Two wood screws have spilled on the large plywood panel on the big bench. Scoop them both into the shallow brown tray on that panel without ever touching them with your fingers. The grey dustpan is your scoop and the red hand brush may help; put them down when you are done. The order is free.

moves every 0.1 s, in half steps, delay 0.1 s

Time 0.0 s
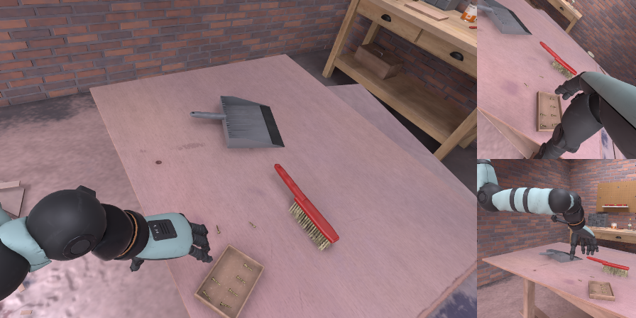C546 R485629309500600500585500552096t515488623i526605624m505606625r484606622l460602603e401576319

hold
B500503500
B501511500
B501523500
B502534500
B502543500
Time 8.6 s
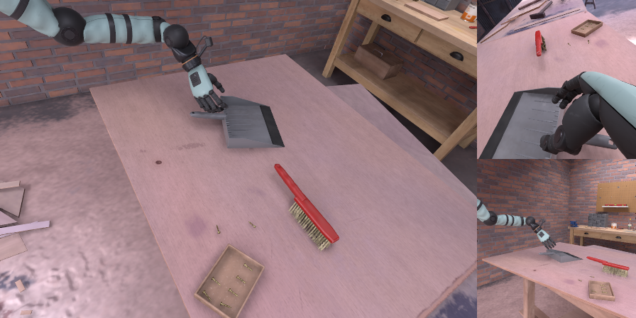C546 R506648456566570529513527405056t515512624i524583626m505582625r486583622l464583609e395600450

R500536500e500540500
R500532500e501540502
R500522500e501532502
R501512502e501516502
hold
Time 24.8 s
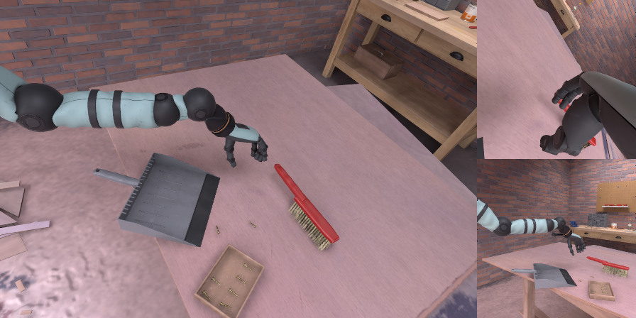C546 R528650389522595479585491552056t515511624i524583626m505582625r486582622l465582609e414605368

B532446500
B530449499
B527453499
B524458500
B521464500
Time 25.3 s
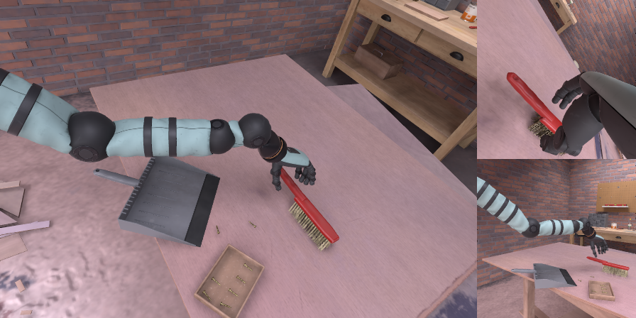C546 R558650372522595479585491552056t515511624i524583626m505582625r486582622l465582609e444605352

B518471500
B514477500
B509484500
B505492500
hold
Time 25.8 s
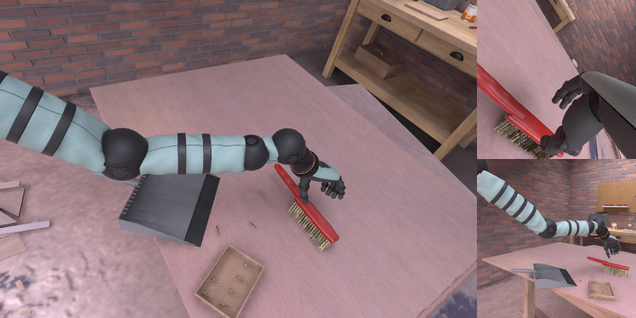C546 R574650364522595479585491552056t515511624i524583626m505582625r486582622l465582609e459605343

hold
hold
hold
hold
R496524500t500504500i500497500m500497500r500497500l501497500
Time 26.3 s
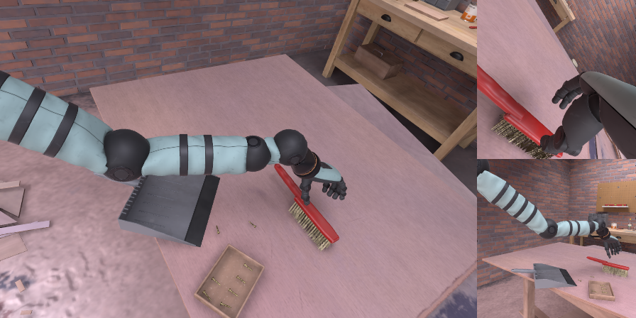C546 R574650364522595479585491552056t515511624i524583626m505582625r486582622l465582609e460605343

R492548502t500505500i500495500m500495500r500495500l501495500
R493556504t500501500i500499500m500499500l501496500
R501548502t500508500i500496500m500498500
R503536501t500501500i500498500
R501526502t500504500i500497500
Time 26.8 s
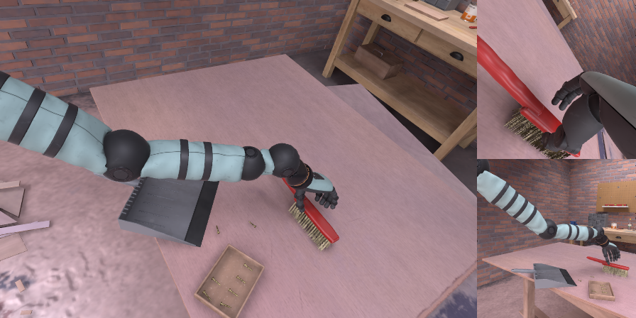C546 R573662364522595479585491552046t515518624i523578626m505578625r487577622l465578609e459606343

R501514502t500498500i500500499
Ri500501500
Ri500501500
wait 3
R498500501
hold
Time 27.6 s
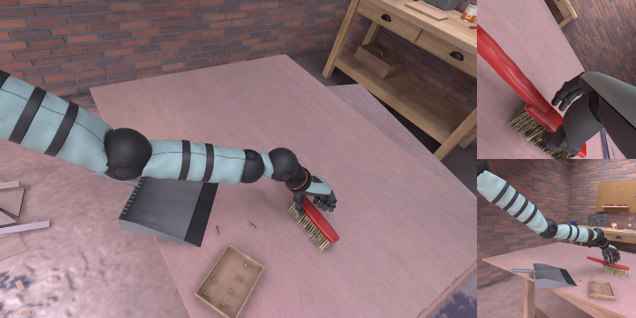C546 R574664364522595479585491552046t515516624i523578625m505577625r487577622l465578609e460605344

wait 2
Rt500501500i500498500m500498500r500498500l500498500
Rt500505500i500495500m500495500r500494500l501495500
Rm500495500
Rt500504500i500495500m500495500r501494500l501495500
Rt500503500i500495500m500495500r501494500l501495500
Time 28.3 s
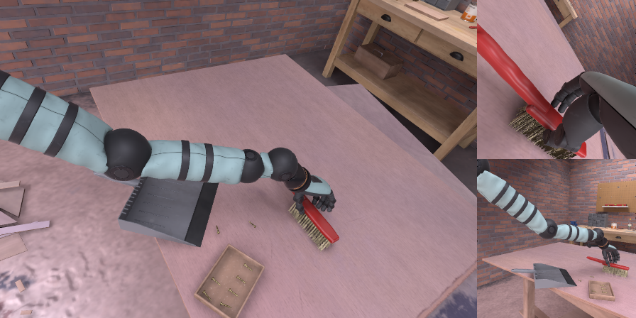C546 R573664364522595479585491552037t515521624i523573625m505573625r487572622l466573609e460606344

Rt500503500i500495500m500495500r501494500l501495500
Rt500499500i500495500m500500499r501494500l501495500
Rt500507499i500497499m500498499r500497500l501496500
Rt502524494i499490497m500494498
Rt504538486i499483494m500490497r500499499
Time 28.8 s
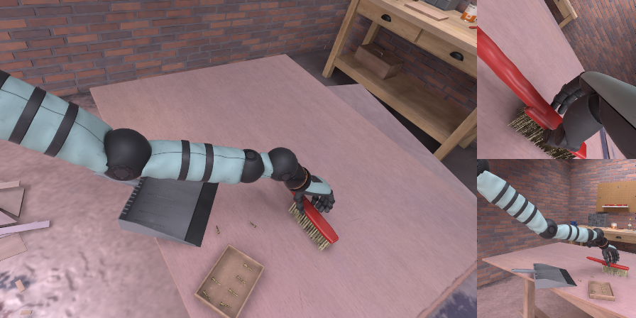C546 R573664364522595479585491552034t515521624i522568625m505570625r488564622l468566609e460606344

Rt505540483i498480493m500488496r500496498
R500494500i498477493m500486496r501491497l500499500
R500488500t504538484r501492497
R500478500t504538484i498477492m500486495l500499500
R502470499
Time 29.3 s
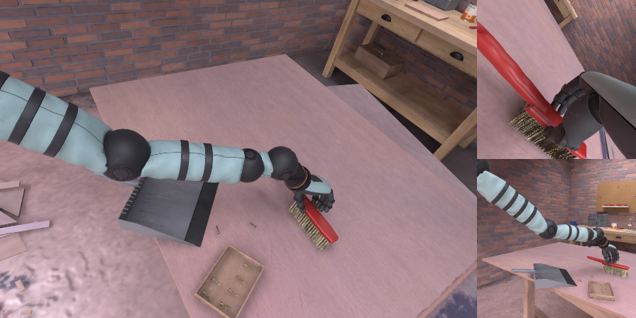C546 R573663364522595479585491552030t515524624i522569626m505569625r488565622l468564609e460606344

R502464499
R501464502
R501476502
hold
hold
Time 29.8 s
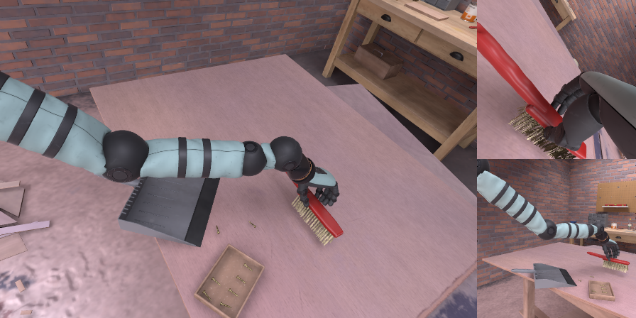C546 R573655364522595479585491552030t515524624i522569625m505569625r488565622l468564609e459607343

hold
R500494500
R500482500e501482502
R500466500e501464502
R503452501e501456502
R500446500e501458502
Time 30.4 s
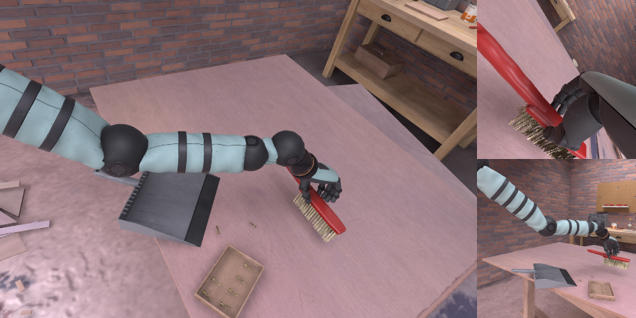C546 R573650364522595479585491552030t515524624i522569625m505569625r488565622l468564609e459603343

R500448500e501458502
R502456499e501458502
R500460500e501458502
R500468500e501458502
R501484502e501472502
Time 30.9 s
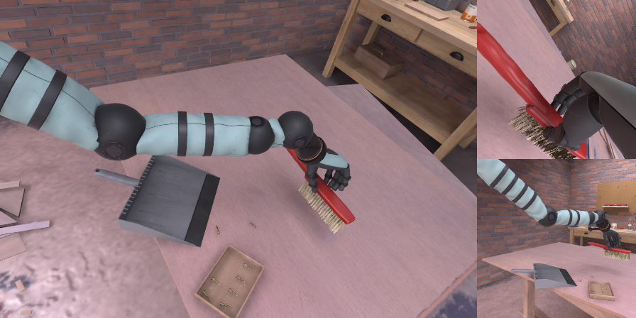C546 R573637364522595479585491552030t515524624i522569625m505569625r488565622l468564609e459591343

hold
hold
hold
hold
hold
B500506500
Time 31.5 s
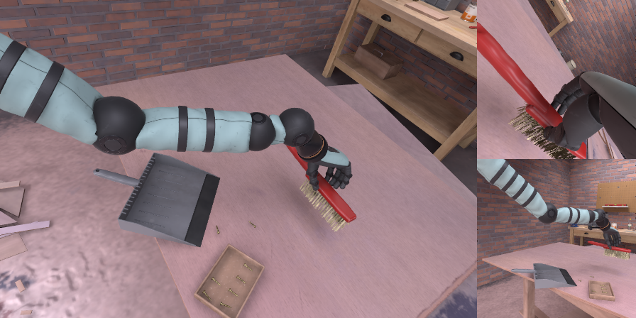C546 R573637364522595479585491552030t515524624i522569625m505569625r488565622l468564609e459587343

B500518500
B500532500
B499543500
B499552499
B500558499
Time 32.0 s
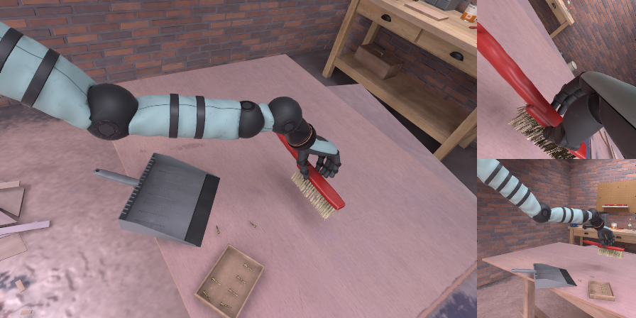C546 R567636375522595479585491552030t515524624i522569625m505569625r488565622l468564609e453587354

B500560499
B500558500
B499551500
B499542500
B500530499
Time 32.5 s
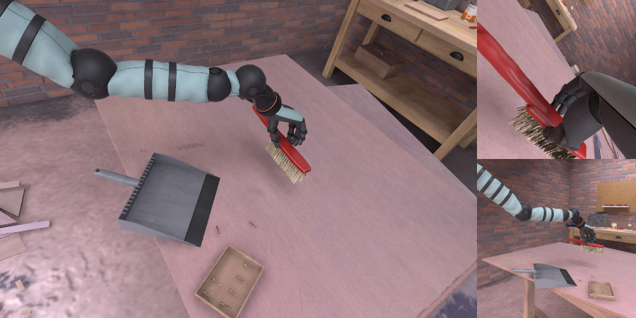C546 R550637402522595479585491551030t515524624i522569625m505569625r488565622l468564609e436587381

B500517500
hold
hold
hold
hold
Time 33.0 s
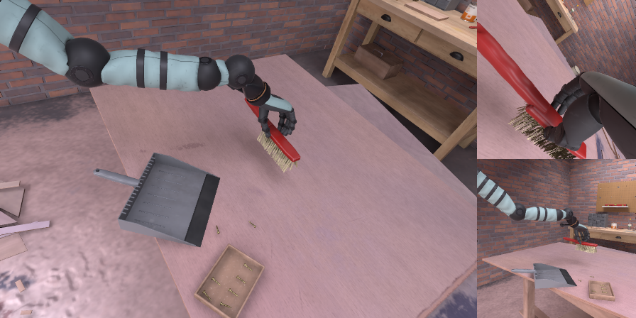C546 R546636409522595479585491551030t515524624i522569625m505569625r488565622l468564609e431587388

Rm500486494r501494498
hold
hold
R487520466500496500500
R475540429500494500500
R469552410498494501500
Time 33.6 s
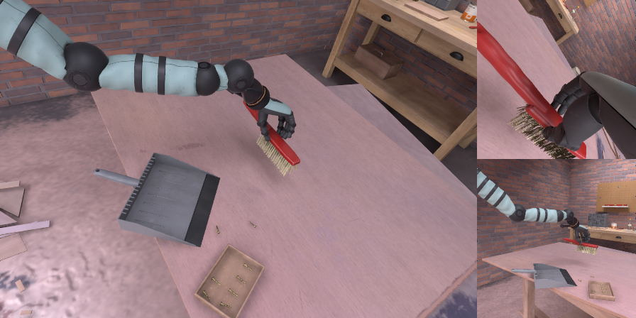C546 R544639404523595480584491553030t515524624i522569625m505569625r488565622l468564609e431589386

R472546419498492501500
R473546421500492500500
R472550419500492500500
R475552429498494501500
R481550444500496500500
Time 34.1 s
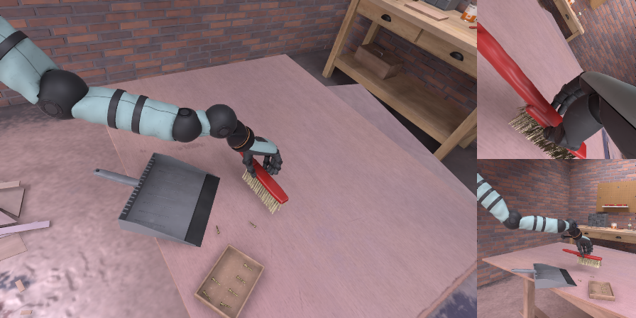C546 R536653381524595480580492559030t515524624i522568625m505569625r488565622l468564609e423597372

R487552466
R493546483498502501500
R487524489498514501500
R475506484500526500500
R463502484500532500500
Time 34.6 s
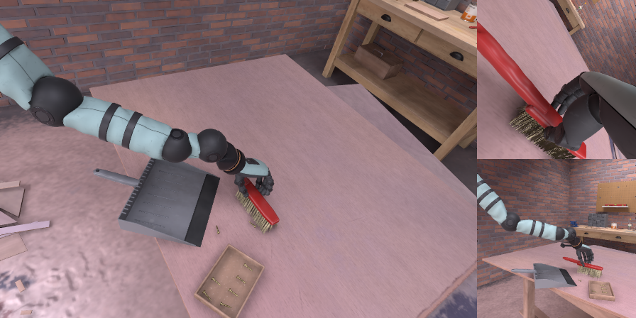C546 R532664373522595479584493554030t515524624i522568625m505569625r488565622l468564609e420600369

R461502485500534500500
R462502487500534500500
R463502489498534501500
R463502491498536501500
R462502494501536502500
